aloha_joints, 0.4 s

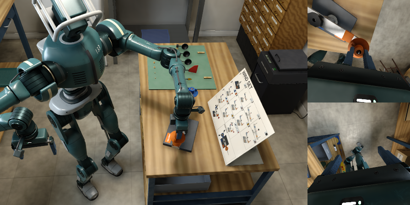R joints 136 101 -112 135 -79 113 -104, 257 -387 265, 0 -1 -100, -62 -78 0, 110. L joints 87 16 -81 62 84 -95 89, 577 91 204, 1 -1 -100, 68 -74 2, 28. Torso joints 457. Base. Camera 931 -548 1182, -42 53 -74, 76 65 4
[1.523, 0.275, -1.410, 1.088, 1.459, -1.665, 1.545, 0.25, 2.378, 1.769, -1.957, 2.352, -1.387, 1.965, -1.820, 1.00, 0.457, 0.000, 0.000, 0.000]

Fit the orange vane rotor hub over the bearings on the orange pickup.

[1.517, 0.277, -1.412, 1.090, 1.457, -1.660, 1.544, 0.36, 2.377, 1.767, -1.958, 2.352, -1.386, 1.964, -1.819, 1.00, 0.456, 0.000, 0.000, 0.000]
